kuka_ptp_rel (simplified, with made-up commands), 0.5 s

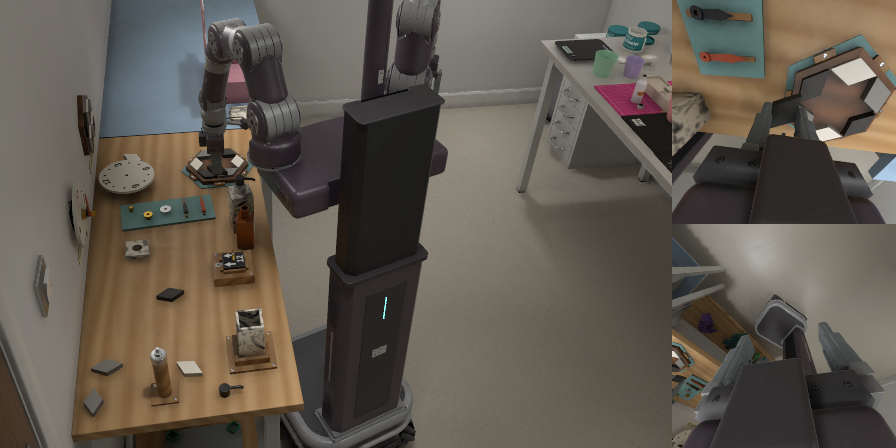R joints 44 11 12 136 0 22 0, 246 -365 276, 0 0 -100, -68 -73 0, 94. L joints 2 28 67 63 -2 23 68, 421 204 80, -2 1 -100, 93 -37 -2, 35. Torso joints 825. Base. Camera -1233 800 1336, 65 -40 -64, -49 -87 5

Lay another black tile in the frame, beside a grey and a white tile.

R: PTP_REL {A1 0.12, A2 -0.14, A3 0.01, A4 0.15, A5 0.06, A6 -0.06, A7 -0.17}
L: PTP_REL {A1 -6.63, A2 15.19, A3 -10.03, A4 -12.81, A5 0.59, A6 7.78, A7 8.59}
L: GRIP(26.8)
